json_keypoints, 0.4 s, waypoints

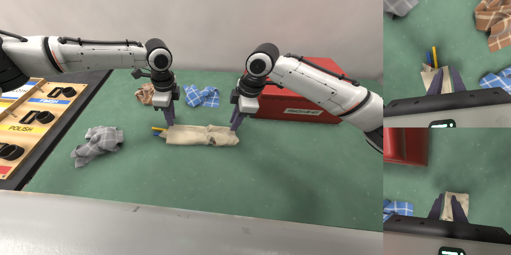R 480 -127 841, 0 1 -100, -100 2 0, 27. L 479 125 840, 0 -1 -100, 100 -2 0, 26. Base. Head 6 54. Camera 143 7 1269, 58 6 -81, 10 -99 0
{"right": {"points": [479.6, -128.5, 960.6, 503.4, -127.4, 840.6, 456.2, -126.6, 840.5]}, "left": {"points": [479.7, 126.1, 959.6, 502.2, 124.8, 839.5, 456.3, 125.6, 839.7]}, "base": [0.0, 0.0, 0.000], "head": [0.101, 0.949]}

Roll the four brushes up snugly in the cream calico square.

{"right": {"points": [480.9, -126.5, 956.2, 505.0, -127.0, 836.3, 457.8, -126.2, 836.1]}, "left": {"points": [479.3, 123.7, 955.3, 501.8, 123.1, 835.2, 455.9, 123.9, 835.4]}, "base": [0.0, -0.1, 0.000]}
